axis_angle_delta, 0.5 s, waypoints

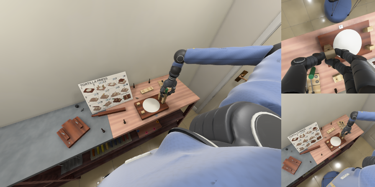R 496 -527 1041, -2 13 -99, 44 89 11, 7, tips 0 -17 175, 15 26 179, -15 0 170. Base. Head -30 49. Camera 122 -49 1704, 57 -32 -75, -50 -87 0

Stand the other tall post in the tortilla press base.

position: 0.3 0.0 -1.0; gripper: 0.0; thumb: 0.0 2.1 -1.0; index: 0.0 -3.6 -1.6; middle: 0.0 -0.2 -0.1
base: 0.0 0.0 0.0
